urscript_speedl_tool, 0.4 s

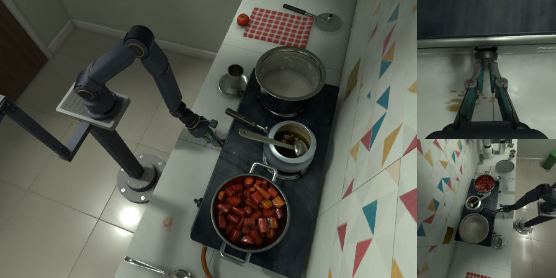R -22 1036 511, 60 77 -22, -35 0 -94, 9. Camera 1093, -5 89 45, 100 6 0

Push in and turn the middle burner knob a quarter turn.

speedl(in_tool([0.013, -0.001, 0.010, 0.00, 0.00, 0.00]), a=5)
rq_move(255)
